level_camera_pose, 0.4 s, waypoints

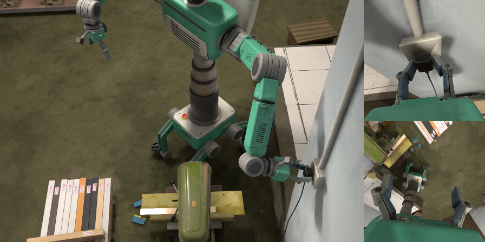R -402 1194 1358, 0 100 0, -63 0 77, 116. L 382 1348 833, 94 34 0, 1 -2 -100, 36. Base. Camera 2330, -4 77 63, 100 5 0
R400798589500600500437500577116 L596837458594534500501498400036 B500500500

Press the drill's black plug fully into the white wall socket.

R400798590500600500437500577116 L602837458594533501501498400026 B500500499
